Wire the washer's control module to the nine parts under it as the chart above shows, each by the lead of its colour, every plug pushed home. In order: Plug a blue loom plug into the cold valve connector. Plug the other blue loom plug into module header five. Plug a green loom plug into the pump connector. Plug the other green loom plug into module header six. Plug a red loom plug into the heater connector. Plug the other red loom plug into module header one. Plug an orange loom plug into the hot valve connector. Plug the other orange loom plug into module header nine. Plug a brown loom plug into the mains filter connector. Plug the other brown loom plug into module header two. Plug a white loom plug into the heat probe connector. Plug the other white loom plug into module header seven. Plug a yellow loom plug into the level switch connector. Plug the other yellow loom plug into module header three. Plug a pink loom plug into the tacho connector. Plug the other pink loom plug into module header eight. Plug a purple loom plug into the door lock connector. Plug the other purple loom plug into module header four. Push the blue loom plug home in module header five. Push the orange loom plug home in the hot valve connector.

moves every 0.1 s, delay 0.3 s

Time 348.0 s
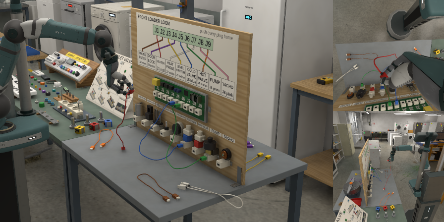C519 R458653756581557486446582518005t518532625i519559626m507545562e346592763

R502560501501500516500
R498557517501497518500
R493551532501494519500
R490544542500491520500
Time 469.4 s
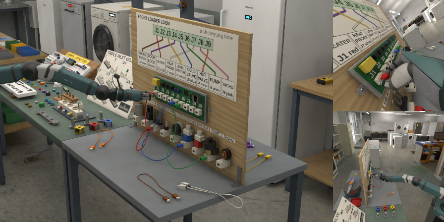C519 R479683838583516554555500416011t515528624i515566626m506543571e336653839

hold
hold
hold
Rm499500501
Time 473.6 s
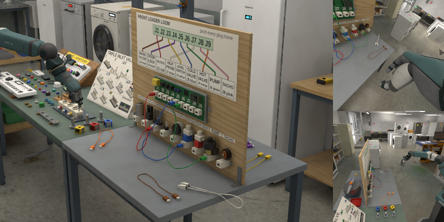C519 R400664744507595530567518428018t515524624i515570626m506544575e293603782

B472504468
R501500502 B482503480
R501500502 B493503494
R502500503 B504503494
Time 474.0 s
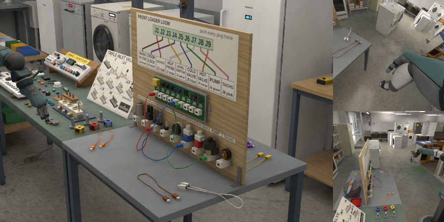C519 R378664699512595528552518417018t515524624i515570626m506544575e280603757

B516502480
R500500500 B527502459
R500500499 B536500440
R500500499 B544499427
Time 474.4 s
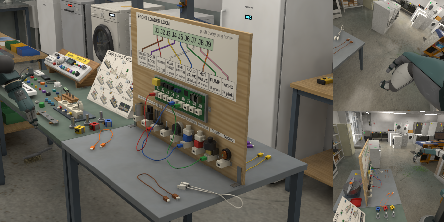C519 R373664691514595528550518415018t515524624i515570626m506544575e277603752

B550498421
B553497417
R500500500 B555496414
B553496417
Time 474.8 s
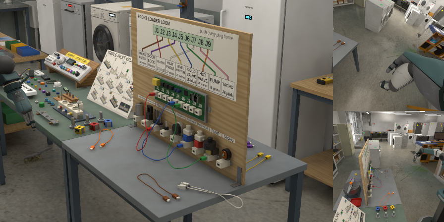C519 R373664684517595526539518410018t515524624i515570626m506544575e285603756

B549496425
B543496434
B534497447
R500500500 B524497463
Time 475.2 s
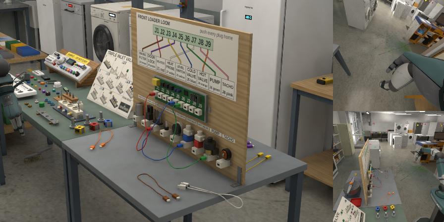C519 R367664671522595521518517403018t515524624i515570626m506544575e297603760

R499500500 B513498480
hold
R500499500
hold
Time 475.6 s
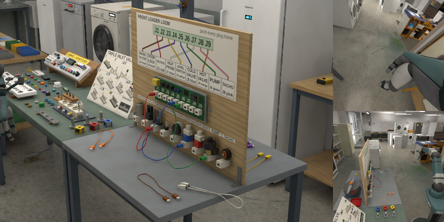C519 R362664662524595518504518402018t515524624i515570626m506544575e305603760

R501500501
hold
hold
hold
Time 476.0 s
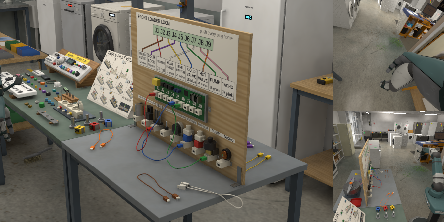C519 R360664661525595518502518402018t515524624i515570626m506544575e305603760

R502500501500499501500 B500500500
R509502507501494503500
R518505514501488506500
R528507522502481509500
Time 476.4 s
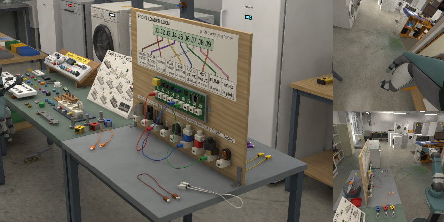C519 R360664661525595518502518402018t515524624i515570626m506544575e305603760

R534509528502476511500
R536510531502473511500
R535510533502473511500
R534509535503473511500
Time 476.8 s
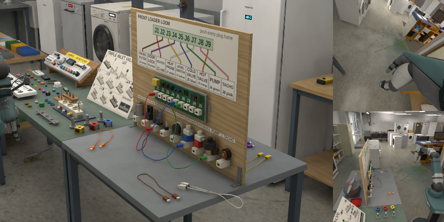C519 R366665665517596522514519403018t515524624i515570626m506544575e309605760

R533510536503473510500
R532510536502472510500
R530510537502472509500
R529510538502472509500
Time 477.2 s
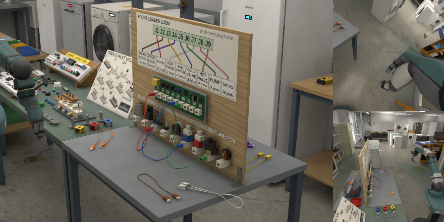C519 R381670681487596527551529419018t515524624i515570626m506544575e318609760

R527510538503472509500
R525510539503472508500
R523510539503473508500
R521510540503472508500
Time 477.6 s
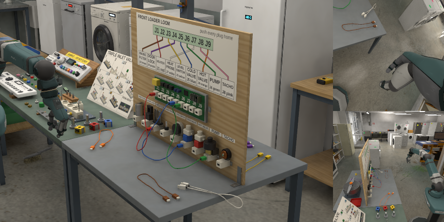C519 R392674694466592521572539443018t515524624i515570626m506544575e327613762

R520510540503472507500
R519510541503472507500
R517509540504472507500
R515510541504472507500
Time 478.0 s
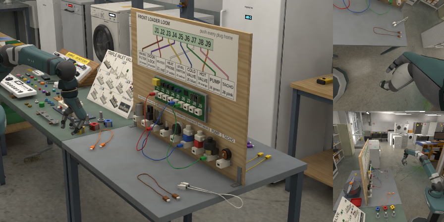C519 R403678712448585504584552484018t515524624i515570626m506544575e335618766

R514511541504472507500
R512510541504472507500
R510510541505472507500
R508510541505472507500
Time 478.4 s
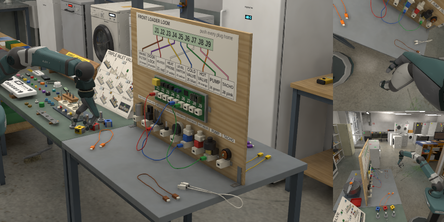C519 R410682726442580486578560517018t515524624i515570626m506544575e343621772

R507510541505473506500
R506509540505473506500
R505509539506472507500
R503510539506472507500
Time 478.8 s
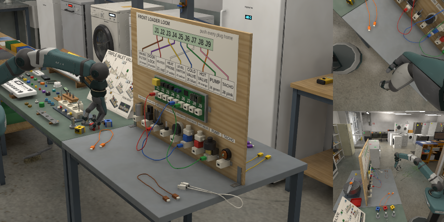C519 R415686744444576467557564551018t515524624i515570626m506544575e349625779

R501510540507472507500
R500509540507473507500
R499509539507473507500
R498510538508473507500
